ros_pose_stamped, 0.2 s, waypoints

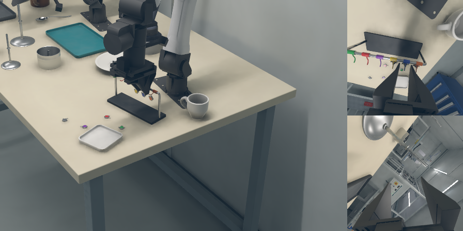R 351 -307 947, 96 24 -17, -9 79 60, 75. L 213 382 910, 8 2 -100, -31 95 0, 26. Camera 837 1608 1696, -43 -73 -53, -87 49 3
right_pose: {position: {x: 0.3511, y: -0.3068, z: 0.9470}, orientation: {x: 0.157, y: 0.747, z: 0.283, w: 0.581}}
right_gripper: {position: 0.0750}
left_pose: {position: {x: 0.2133, y: 0.3820, z: 0.9098}, orientation: {x: -0.159, y: 0.987, z: 0.004, w: 0.039}}
left_gripper: {position: 0.0259}

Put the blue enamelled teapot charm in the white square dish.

left_pose: {position: {x: 0.2120, y: 0.3824, z: 0.8981}, orientation: {x: -0.162, y: 0.986, z: 0.004, w: 0.039}}
